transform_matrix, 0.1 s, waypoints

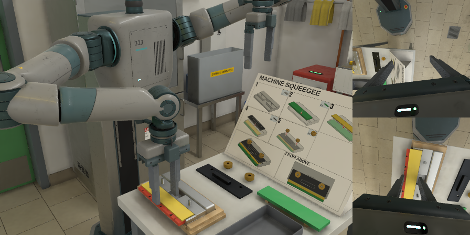R 490 -318 46, 0 0 -100, 20 98 0, 48. L 452 204 296, 0 0 -100, 0 100 0, 128. Base. Camera 1005 -836 579, -62 68 -39, 75 67 -2
right matrix: -0.980 0.198 -0.003 0.490 0.198 0.980 -0.002 -0.318 0.002 -0.003 -1.000 0.046; gripper: 0.048
left matrix: -1.000 -0.001 -0.001 0.452 -0.001 1.000 0.001 0.204 0.001 0.001 -1.000 0.296; gripper: 0.128
base: 0.000 0.000 0.000

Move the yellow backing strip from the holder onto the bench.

right matrix: -0.983 0.184 -0.001 0.490 0.184 0.983 -0.003 -0.317 0.001 -0.003 -1.000 0.042
left matrix: -1.000 -0.002 0.000 0.452 -0.002 1.000 0.000 0.205 0.000 0.000 -1.000 0.295
